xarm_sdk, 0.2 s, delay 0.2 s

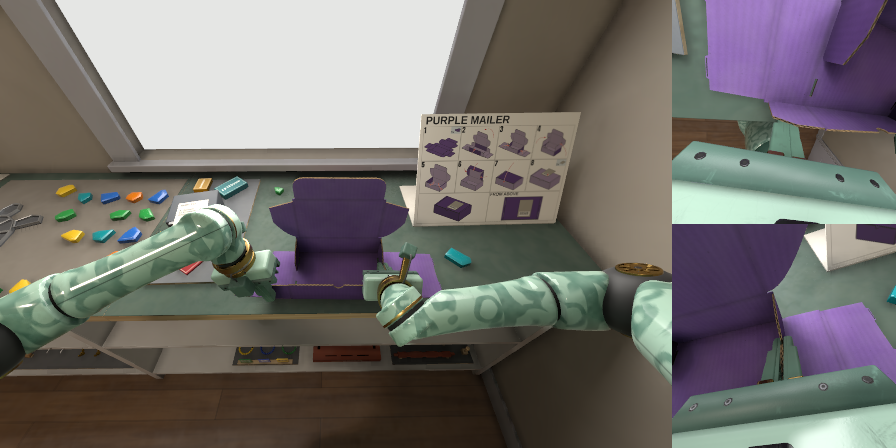R 501 -111 832, 82 -1 -58, -1 -100 0, 2. L 428 143 840, 0 -26 -97, 0 -97 26, 0. Base. Head 0 46. Camera 160 1 1337, 69 0 -72, 0 -100 0
right.set_servo_cartesian([501.3, -111.2, 832.2, -179.5, -54.6, -1.2])
right.set_gripper_position(19)
left.set_servo_cartesian([427.8, 143.4, 840.5, 164.9, 0.1, -0.1])
left.set_gripper_position(0)
base.move(0.0, 0.0, 0.0)
head.move(-0.1, 46.1)

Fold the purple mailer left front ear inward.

right.set_servo_cartesian([501.8, -112.6, 825.8, -179.5, -54.6, -1.2])
right.set_gripper_position(4)
left.set_servo_cartesian([466.5, 138.1, 839.7, 165.1, 0.2, -0.1])
base.move(0.0, 0.1, 0.0)
